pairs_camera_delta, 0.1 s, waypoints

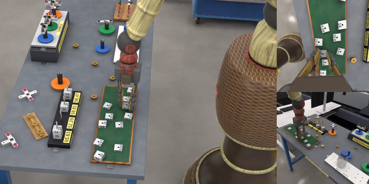R -44 39 1743, -4 75 66, -99 -12 7, 27. Camera 1231, 4 -75 -66

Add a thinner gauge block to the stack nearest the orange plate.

position x=-73 y=-44 z=-18 rotation rx=-0.2 ry=+0.3 rz=+0.1 grip=-9
